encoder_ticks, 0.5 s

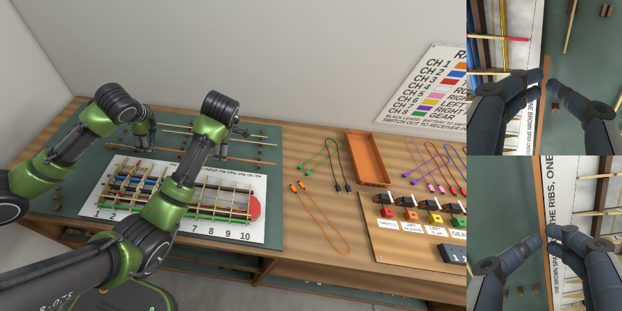R joints 11 27 93 13 -89 161, 634 -310 91, -13 -1 -99, -97 -20 13, 2, tips 0 -10 145, 12 9 147, -12 9 147. L joints -34 29 89 -26 -90 -142, 585 -64 91, -5 1 -100, 98 19 -5, 2, tips 0 10 146, 12 -9 147, -12 -9 147. Torso joints 619. Base. Camera 225 -468 650, 59 17 -79, 33 -94 4
2174,2357,3105,2192,1030,3883,2,0,-10,145,12,9,147,-12,9,147,1661,2381,3056,1751,1022,434,2,0,10,146,12,-9,147,-12,-9,147,619,0,0,2048

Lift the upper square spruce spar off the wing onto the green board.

2170,2529,2775,2185,1199,3852,0,0,-6,144,12,6,146,-12,4,145,1705,2549,2727,1764,1194,472,0,0,5,144,12,-4,145,-12,-5,145,619,0,0,2048
